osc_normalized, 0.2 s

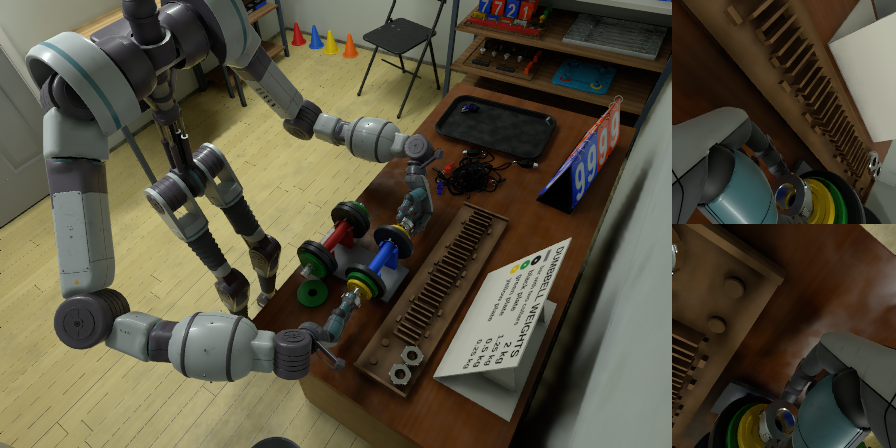R 614 -96 90, -3 100 -1, -19 -1 -98, 25, tips 23 27 153, 25 90 155, 9 56 79. L 607 221 85, -3 -100 -4, -52 -2 85, 27, tips 27 -24 153, 28 -86 155, 9 -56 79. Base. Camera 991 -549 1090, -42 50 -75, 82 56 -9

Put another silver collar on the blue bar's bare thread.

[-0.004, -0.006, 0.000, -0.003, 0.200, -0.006, 0.83, 0.000, 0.000, 0.000, 0.000, 0.000, 0.000, 0.000, 0.000, 0.000, 0.003, 0.000, -0.003, -0.009, -0.189, 0.008, 0.80, 0.000, 0.000, 0.000, 0.000, 0.000, 0.000, 0.000, 0.000, 0.000, 0.000, 0.000, 0.000]
